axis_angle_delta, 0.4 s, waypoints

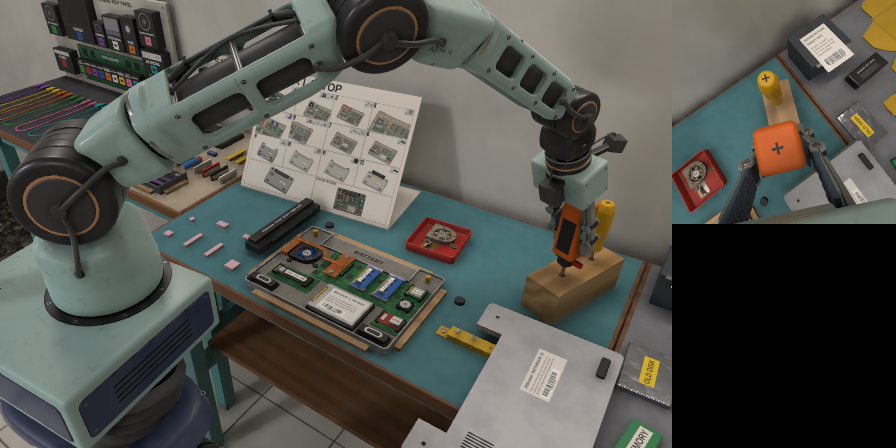R 583 -479 156, 33 -18 -92, -46 -89 1, 41. Base. Camera -277 -503 709, 72 41 -56, 49 -87 -2

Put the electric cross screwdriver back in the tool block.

position: -0.1 0.1 -0.1; rotation: 0.35 0.94 0.03 0.6; gripper: 7.4
base: 0.0 0.0 0.0
